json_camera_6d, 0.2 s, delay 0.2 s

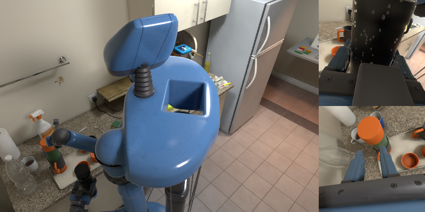R -575 196 1229, -54 25 80, 78 -21 59, 32. L -390 403 1225, 8 -64 76, 100 5 -7, 75. Base. Camera 2167, 0 -76 -65
{"right": {"position": [-0.575, 0.196, 1.229], "rotation": [-0.314, -0.946, 0.084, 0.781, -0.207, 0.589], "gripper": 0.032}, "left": {"position": [-0.390, 0.403, 1.225], "rotation": [-0.008, -0.768, -0.640, 0.996, 0.047, -0.070], "gripper": 0.075}, "base": [0.000, 0.000, 0.000]}

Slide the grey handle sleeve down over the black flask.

{"right": {"position": [-0.573, 0.194, 1.230], "rotation": [-0.313, -0.946, 0.086, 0.780, -0.204, 0.591], "gripper": 0.032}, "left": {"position": [-0.388, 0.401, 1.225], "rotation": [-0.006, -0.768, -0.640, 0.997, 0.049, -0.068], "gripper": 0.065}, "base": [0.001, 0.000, 0.001]}
